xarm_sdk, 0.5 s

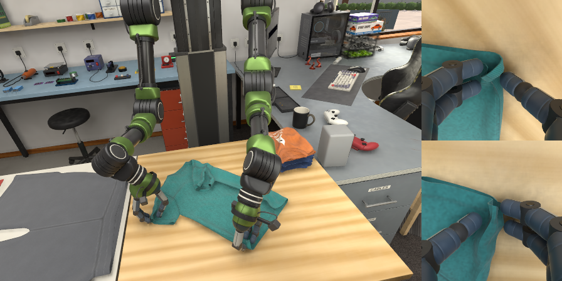R 582 -267 19, 14 1 -99, 14 -99 1, 19, tips 0 -18 145, 12 17 147, -12 19 147. L 733 -2 18, 1 -1 -100, 69 -72 1, 17, tips 0 17 145, 12 -17 146, -12 -17 146. Base. Camera 1134 -121 632, -83 9 -55, 15 99 -7
right.set_servo_cartesian([582.2, -266.7, 18.8, 179.7, -8.2, 7.9])
right.set_gripper_position(128)
right.move_thumb(0.0, -18.3, 145.5)
right.move_index(11.5, 16.6, 146.9)
right.move_middle(-11.5, 19.0, 146.7)
left.set_servo_cartesian([733.4, -2.3, 18.3, 179.2, -0.2, 43.8])
left.set_gripper_position(112)
left.move_thumb(0.0, 16.7, 145.4)
left.move_index(11.5, -16.8, 146.2)
left.move_middle(-11.5, -17.2, 146.1)
base.move(0.0, 0.0, 0.0)

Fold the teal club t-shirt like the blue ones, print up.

right.set_servo_cartesian([581.5, -261.3, 17.9, 179.8, -8.2, 7.9])
right.set_gripper_position(4)
right.move_thumb(0.0, -8.8, 145.5)
right.move_index(11.5, 5.5, 147.0)
right.move_middle(-11.5, 10.2, 146.8)
left.set_servo_cartesian([726.6, 4.3, 16.7, 179.9, -0.4, 43.8])
left.set_gripper_position(8)
left.move_thumb(0.0, 7.6, 145.4)
left.move_index(11.5, -8.6, 146.9)
left.move_middle(-11.5, -10.2, 146.9)
base.move(0.0, -0.1, 0.0)
